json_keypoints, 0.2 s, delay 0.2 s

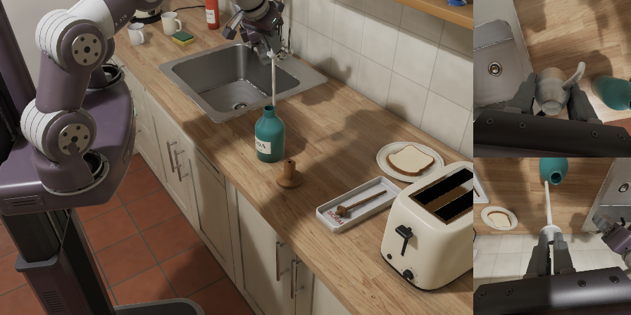R 521 185 381, 36 28 -89, -62 79 -1, 11. L 530 388 254, 31 14 -94, -1 -99 -15, 47. Base. Camera 342 -906 907, 4 78 -63, 99 -11 -6
{"right": {"points": [477.4, 152.0, 487.7, 530.4, 172.9, 381.0, 511.2, 197.3, 380.7]}, "left": {"points": [492.4, 371.9, 366.9, 529.7, 355.1, 249.2, 530.2, 421.7, 259.1]}, "base": [0.0, 0.0, 0.000]}

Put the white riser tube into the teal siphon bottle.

{"right": {"points": [472.9, 177.0, 486.1, 523.6, 201.5, 379.2, 504.6, 223.0, 379.0]}, "left": {"points": [492.6, 372.1, 367.1, 529.9, 360.2, 250.1, 530.3, 416.9, 258.5]}, "base": [-0.1, -0.1, 0.000]}
